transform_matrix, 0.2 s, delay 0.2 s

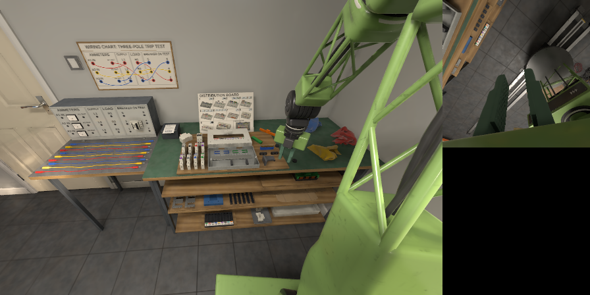R 532 -35 238, -1 0 -100, -51 -86 1, 25. Base. Head 3 38. Camera 26 200 694, 78 4 -62, 6 -100 0
matrix: 0.860 -0.509 -0.013 0.532 -0.509 -0.861 0.000 -0.035 -0.011 0.006 -1.000 0.238; gripper: 0.025
base: 0.000 0.000 0.000
head: 0.056 0.671

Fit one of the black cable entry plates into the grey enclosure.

matrix: 0.669 -0.743 -0.002 0.629 -0.743 -0.669 0.003 -0.033 -0.004 0.000 -1.000 0.204
